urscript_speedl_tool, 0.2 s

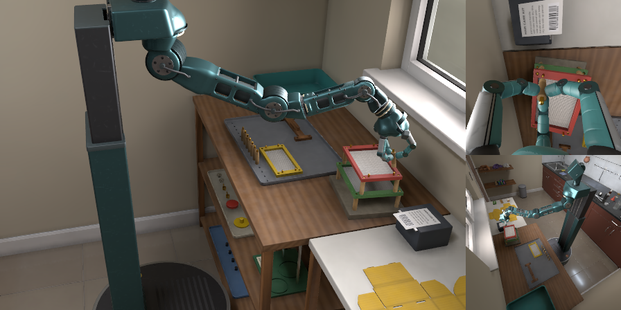R 490 851 1383, 18 98 -7, -93 20 31, 9, tips 0 -15 136, 10 6 136, -10 6 136. Base. Camera 1056, 0 52 85, 100 0 0

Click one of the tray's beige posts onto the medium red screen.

speedl(in_tool([0.008, -0.010, 0.013, 0.00, 0.00, 0.00]), a=5)
rq_move(255)
set_thumb([0.000, 0.000, 0.000])
set_index([0.000, 0.000, 0.000])
set_middle([0.000, 0.000, 0.000])
set_base([0.000, 0.000, 0.00])
